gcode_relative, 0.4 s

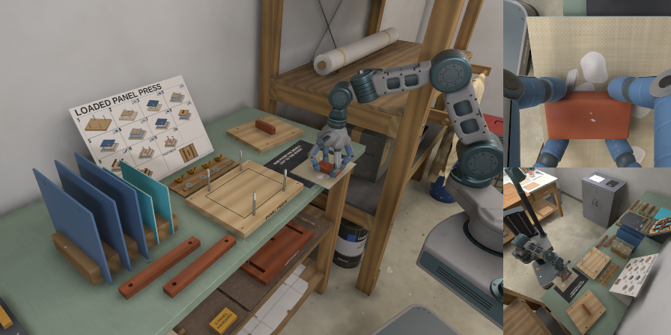R 542 161 27, 0 0 -100, 89 -45 0, 62, tips 0 -40 156, 40 0 157, 0 41 157, -41 0 157. Base. Camera -163 943 666, 71 -46 -54, -54 -84 2

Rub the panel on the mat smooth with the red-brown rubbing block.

G91 G1 X-14.9 Y43.2 Z0.0 A0.0 B0.0 C0.0 S46.8
